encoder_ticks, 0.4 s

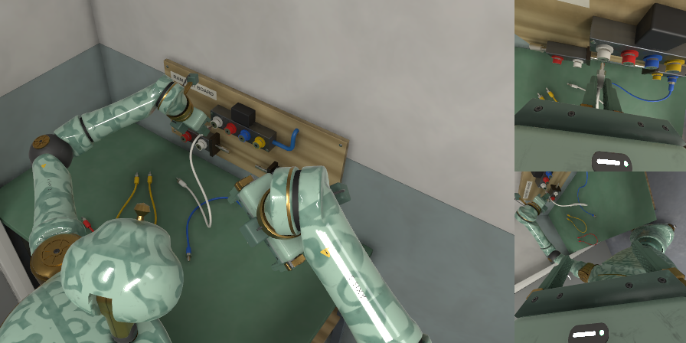R joints 145 29 -66 96 -82 111 -127, 329 -29 1326, 12 52 -85, 4 -86 -51, 110. L joints 106 77 -80 92 -130 90 2, 575 519 1034, 52 12 -85, 23 -97 0, 12. Torso joints 247. Base. Camera 8 -418 1943, 45 55 -70, 79 -61 2
3701,2377,1294,3142,1114,3306,605,110,3258,2925,1136,3095,567,3077,2067,12,247,0,0,2048

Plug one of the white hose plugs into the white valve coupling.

3702,2376,1294,3140,1114,3307,604,110,3308,2896,1077,3055,572,3083,2064,0,247,0,0,2048
